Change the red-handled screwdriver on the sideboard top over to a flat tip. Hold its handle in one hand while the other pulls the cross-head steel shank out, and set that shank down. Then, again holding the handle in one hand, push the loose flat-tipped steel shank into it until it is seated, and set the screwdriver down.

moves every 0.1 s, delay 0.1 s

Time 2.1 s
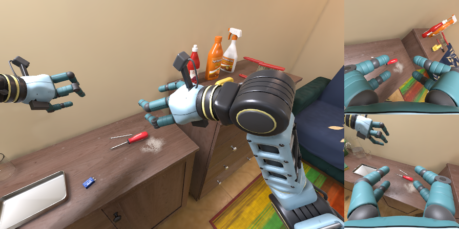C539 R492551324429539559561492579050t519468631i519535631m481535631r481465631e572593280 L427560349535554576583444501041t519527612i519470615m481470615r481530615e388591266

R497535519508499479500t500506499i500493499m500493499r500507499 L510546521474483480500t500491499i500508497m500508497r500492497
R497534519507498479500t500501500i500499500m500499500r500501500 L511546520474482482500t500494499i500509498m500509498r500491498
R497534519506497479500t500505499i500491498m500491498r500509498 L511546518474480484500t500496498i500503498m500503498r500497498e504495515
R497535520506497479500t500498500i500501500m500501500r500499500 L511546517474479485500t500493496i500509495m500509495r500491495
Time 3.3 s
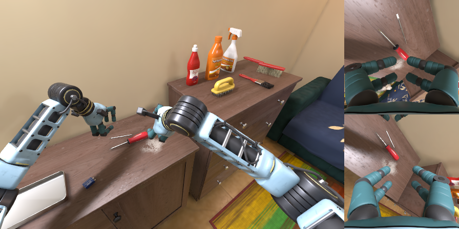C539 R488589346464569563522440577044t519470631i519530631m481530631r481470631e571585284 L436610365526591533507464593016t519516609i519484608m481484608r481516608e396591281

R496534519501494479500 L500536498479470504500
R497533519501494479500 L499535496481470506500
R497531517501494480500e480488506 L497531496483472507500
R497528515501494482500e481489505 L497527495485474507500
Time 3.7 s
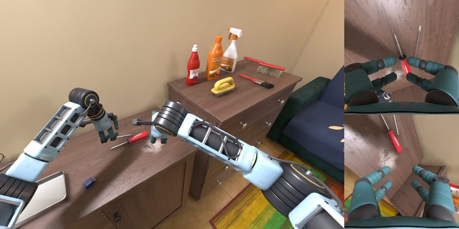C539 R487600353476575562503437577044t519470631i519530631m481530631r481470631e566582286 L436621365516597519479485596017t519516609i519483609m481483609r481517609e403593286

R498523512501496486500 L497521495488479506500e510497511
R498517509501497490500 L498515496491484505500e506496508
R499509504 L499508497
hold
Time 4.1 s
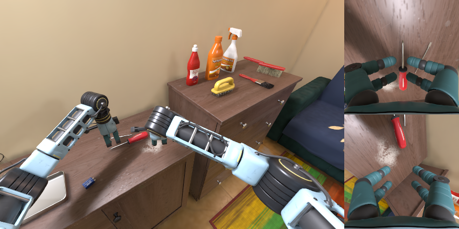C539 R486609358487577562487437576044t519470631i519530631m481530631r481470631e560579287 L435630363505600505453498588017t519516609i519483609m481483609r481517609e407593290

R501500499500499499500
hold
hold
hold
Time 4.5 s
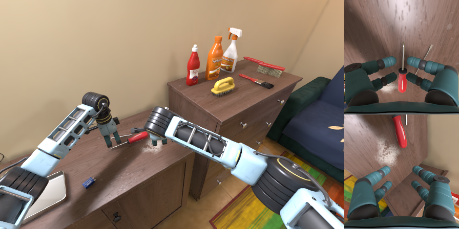C539 R486609358488578562485437576044t519470631i519530631m481530631r481470631e559579288 L435630363504600504452498588017t519516609i519483609m481483609r481517609e407593290

hold
hold
R501499498 L501499498
R501499497
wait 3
L502509500
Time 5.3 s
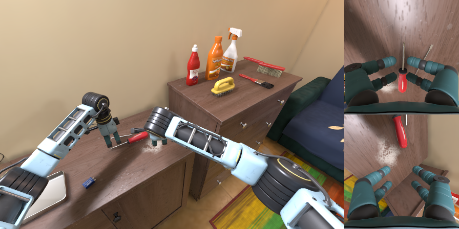C539 R486609358488578562485437576044t519470631i519530631m481530631r481470631e559579288 L435630363504600504452498588017t519516609i519483609m481483609r481517609e407593290

L502520502
L503530503500501500500
L503534504
L503531502
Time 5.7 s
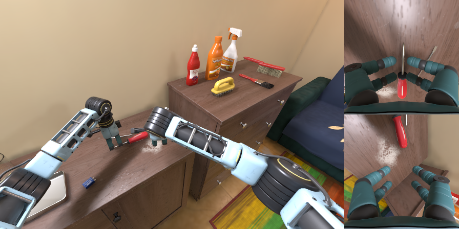C539 R486609358488578562485437576044t519470631i519530631m481530631r481470631e559579288 L435637364504600504452499588017t519516609i519483609m481483609r481517609e408594290

L502525501
hold
L501506499
hold
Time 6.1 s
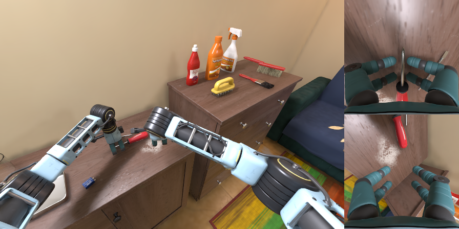C539 R486609358488578562485437576044t519470631i519530631m481530631r481470631e559579288 L436645365504600504453498588017t519516609i519483609m481483609r481517609e410596290

hold
hold
L500501499
L501502499
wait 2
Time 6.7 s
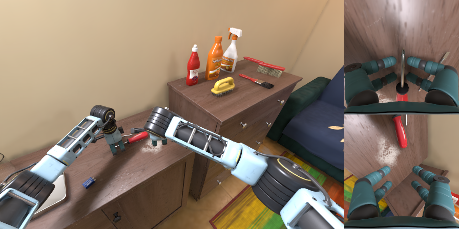C539 R486609358488578562485437576044t519470631i519530631m481530631r481470631e559579288 L436646365504600504453498588016t519516609i519484608m481483609r481517609e410597290

hold
L500498499
L500496499
Li500499502
Li500500501
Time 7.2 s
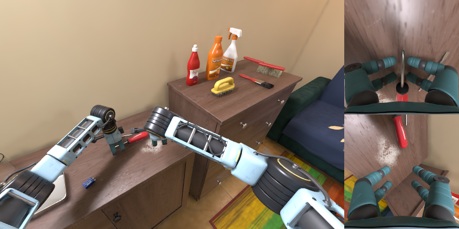C539 R486609358488578562485437576044t519470631i519530631m481530631r481470631e559579288 L436646365504600504453498588017t519516609i519483609m481483609r481517609e410596290

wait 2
Li500500499
L501499499
Lt500495500i500506499m500505500r500495500
Li500505500
Lt500495500i500505500m500505500r500495500
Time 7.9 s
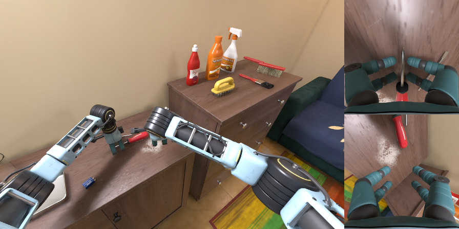C539 R486609358488578562485437576044t519470631i519530631m481530631r481470631e559579288 L436645365504600504453498588017t519516609i519483609m481483609r481517609e410596290

Lt500495500i500505500m500505500r500495500
Lt500495500i500505500m500505500r500495500
Lt500495500i500505500m500505500r500495500
Lt500499500i500500501m500505500r500497500
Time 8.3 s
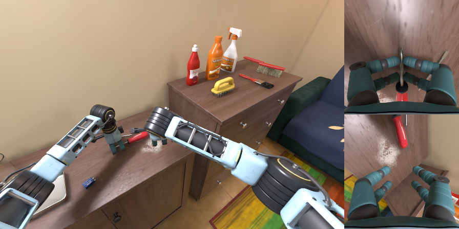C539 R486609358488578562485437576044t519470631i519530631m481530631r481470631e559579288 L436645365504600504453498588003t519509609i519490609m481490609r481510609e410596290

Lt500498498i500504497m500503497r500496497
L501496499m500503496
L501491499i500505496m500503497
L502483498500501500500
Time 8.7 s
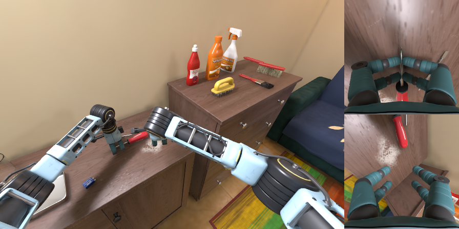C539 R486609358488578562485437576044t519470631i519530631m481530631r481470631e559579288 L436645365504600504453498588000t519508609i519491609m481492609r481509609e410596290

L504475498500502500500t500498500
L511469496501506502500t500498499i500502499m500502499r500497499
R501499499 L520468494502512503500i500503498m500503498r500497498
R497500499 L528470492503517505500t500497498i500504498m500504498r500496498
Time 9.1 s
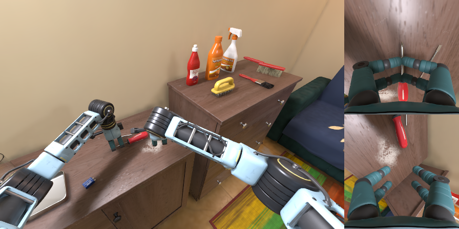C539 R486609358488578562485437576044t519470631i519530631m481530631r481470631e559579288 L437638365504600505455498589000t519506608i519494607m481494607r481507608e409594291

R490503499 L531472492503518505500i500505497m500505497r500495497
R485505499 L528477493502517504500t500496498m500505497e504490510
R483506499 L522481494501513503500t500497499i500504498m500504498r500496498
R486505498 L514488495501509502500t500500501i500500501m500500501r500499500
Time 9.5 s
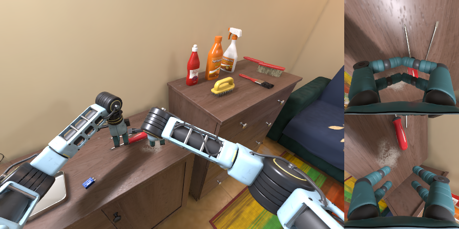C539 R483610358488578562485437576044t519470631i519530631m481530631r481470631e556579288 L446629362499600508473492596000t519506608i519494607m481494607r481506608e410592293

L508493497t500501500r500500499
Lt500500499
Lt500499499i500501499m500501499r500499499
hold
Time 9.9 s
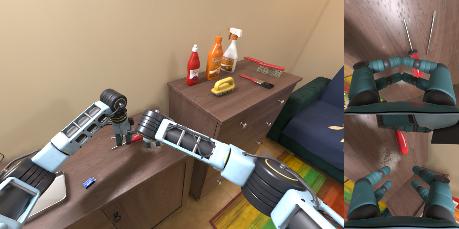C539 R480612358488578562485437576044t519470631i519530631m481530631r481470631e553579287 L450626362498600509481491598000t519507609i519493609m481494608r481507608e410591295

hold
L495504499499496499500
L490509500499492498500t500502500i500498500m500498500r500501500
L482516502498487497500t500507501i500493501m500493501r500506501
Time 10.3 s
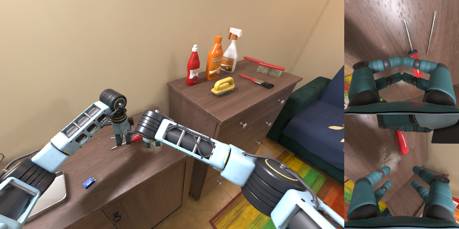C539 R480612358488578562485437576044t519470631i519530631m481530631r481470631e553579287 L449626362499600508479492597000t519507609i519493608m481494608r481507608e410591295

L476520503498484496500t500510501i500490501m500490501r500509501
L473524504498481496500r500509501
L473526504498481496500t500504500i500495500r500505500
L479527503498485497500
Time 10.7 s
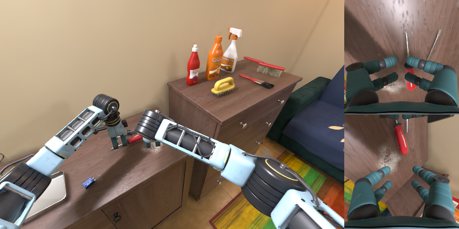C539 R480612358488578562485437576044t519470631i519530631m481530631r481470631e553579287 L441634363502600506461496592015t519516610i519485609m481485609r481515609e408592292

R501499499 L486527502499490498500
L494525501
L498521500
L501513499501499500500
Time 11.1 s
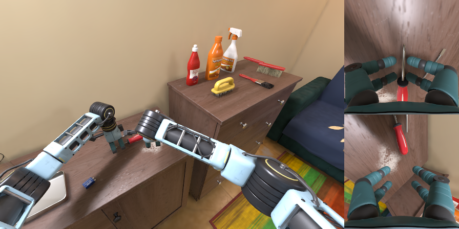C539 R480612358488578562485437576044t519470631i519530631m481530631r481470631e553579287 L437643364504600504450499587016t519516609i519484609m481483609r481516609e408594290

hold
L501501499
hold
hold
hold
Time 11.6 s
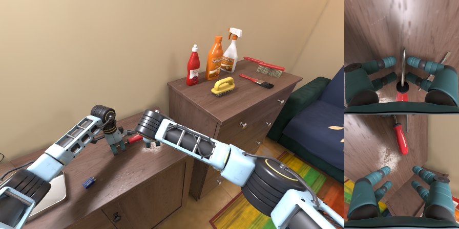C539 R480612358488578562485437576044t519470631i519530631m481530631r481470631e553579287 L436645364504600505450498586016t519516609i519484609m481483609r481516609e408595290

L500499500
L499499501
hold
L500499500
hold
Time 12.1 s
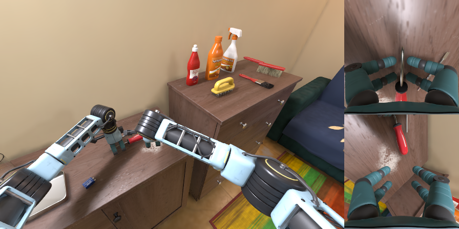C539 R480612358488578562485437576044t519470631i519530631m481530631r481470631e553579287 L436645365504600505450498586016t519516609i519484609m481483609r481516609e408595290

hold
Lt500495500i500505500m500505500r500495500
hold
Lt500495500i500505500m500505500r500495500
Lt500495500i500505500m500505500r500495500
Lt500495500i500505500m500505500r500495500
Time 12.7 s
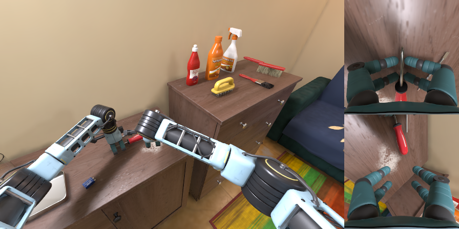C539 R480612358488578562485437576044t519470631i519530631m481530631r481470631e553579287 L436645365504600505450498586008t519512609i519488609m481488609r481512609e408595290

Lt500495500i500505500m500505500r500495500
Lt500500499i500500499m500500499r500497500
Lt500495495i500508493m500508493r500493494
Lt500490490i500515486m500515486r500486487
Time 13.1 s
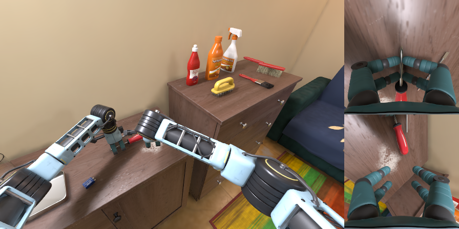C539 R480612358488578562485437576044t519470631i519530631m481530631r481470631e553579287 L436645365504600505450498586002t519508610i519490610m481490610r481508610e408595290

Lt500487488i500520481m500520481r500482481
L501496499t500491492i500515487m500515487r500486486
L501491499t500490492r500486487
L502482499500501500500i500515486m500515487r500485486
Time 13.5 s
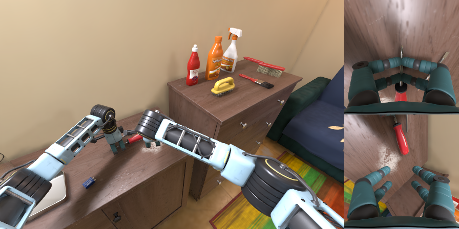C539 R480612358488578562485437576044t519470631i519530631m481530631r481470631e553579287 L436645365504600505450498586000t519506607i519494607m481494607r481505607e408595290

L505473498500503501500m500515486
L512467496501508502500
L521467494502514503500
L528469492503518504500
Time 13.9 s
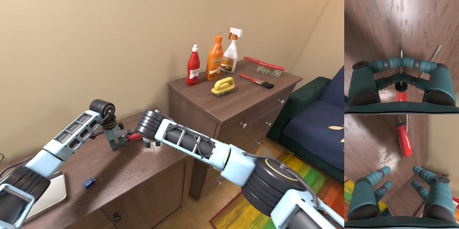C539 R480612358488578562485437576044t519470631i519530631m481530631r481470631e553579287 L437639365504600505451498587000t519506607i519494607m481494607r481505607e408593291

L530472492503519505500
L527477492502518504500
L522481494501514503500
L515487495501510502500
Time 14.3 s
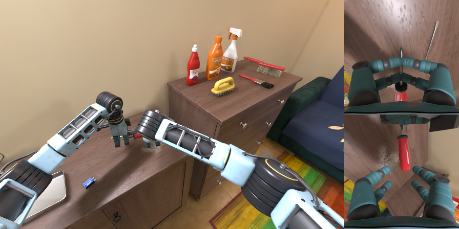C539 R480612358488578562485437576044t519470631i519530631m481530631r481470631e553579287 L446629363499600508472492596000t519506607i519494607m481494607r481505607e409591294

hold
hold
hold
hold
